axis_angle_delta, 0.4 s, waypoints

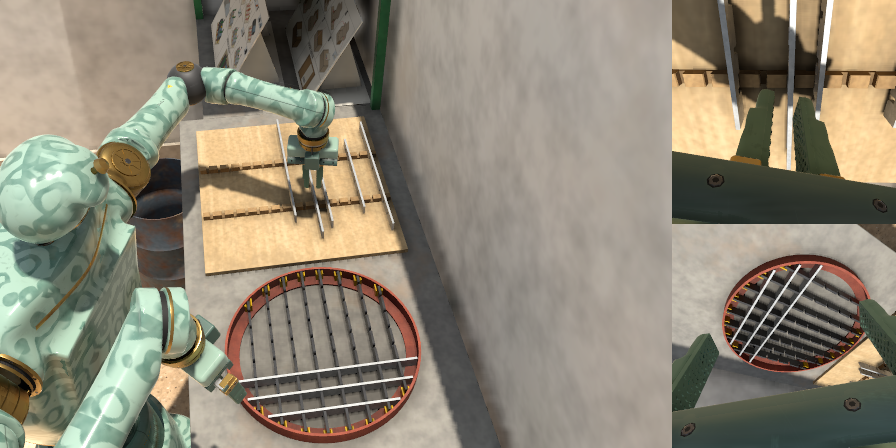R 370 -129 311, 10 26 -96, -89 45 3, 110. L 397 514 92, 0 0 -100, 99 13 0, 17. Base. Camera 613 -595 1176, -9 67 -74, 98 17 3

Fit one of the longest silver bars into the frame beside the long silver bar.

right position: 0.0 0.0 0.0
left position: -1.8 6.9 -1.0; rotation: 0.02 -0.01 1.00 12.1
base: 0.0 0.0 0.0
